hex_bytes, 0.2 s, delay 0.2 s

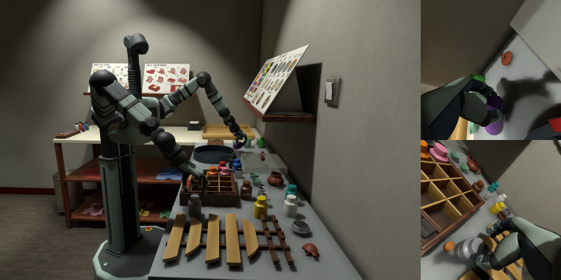R -51 384 794, 0 100 0, 100 0 -4, 48, tips 13 9 104, 20 69 106, 5 69 105, -8 34 55. L 201 418 1546, -5 96 26, -92 5 -39, 26, tips 13 -20 104, 20 -58 105, 6 -60 105, -8 -34 49. Base. Camera 1282, 0 25 97, 100 -1 0

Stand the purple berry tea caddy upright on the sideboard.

80080080080080080065F8008008008008008008008008008008008007DC7ED7DC83699D741DB3800800800800800800800800800800800800800800800
